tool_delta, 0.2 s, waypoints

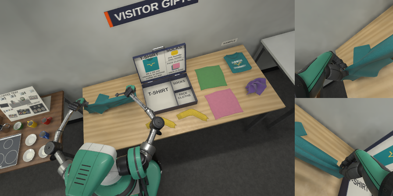R -361 1301 751, 0 100 0, -19 0 98, 1, tips 15 36 125, 21 52 126, 4 51 126, -13 47 122, -28 49 109. L -773 1298 662, 1 100 0, 21 0 -98, 0, tips 16 -37 126, 22 -52 126, 4 -52 125, -13 -48 122, -28 -49 109. Base. Camera 2270, -14 87 47, 99 16 0

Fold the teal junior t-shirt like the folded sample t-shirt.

R500519485499500500499t504534484i499480491m501491495r500500500l500500500 L499481485500500500499t504464483i497520491m500509495r500500500l500500500 B500500500
